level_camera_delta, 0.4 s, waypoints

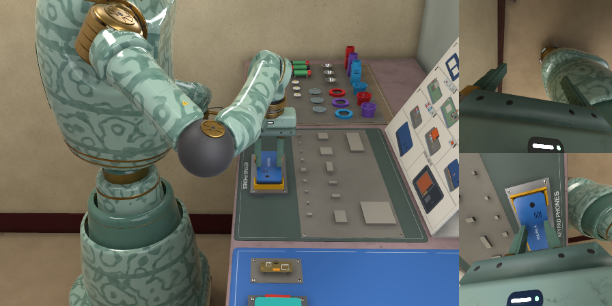R 66 590 953, 0 100 -1, -100 0 5, 34. L -129 863 1463, -1 100 -1, -3 -1 -100, 110. Base. Camera 1433, -2 51 86, 100 4 0

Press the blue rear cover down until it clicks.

R501501503 B500500500
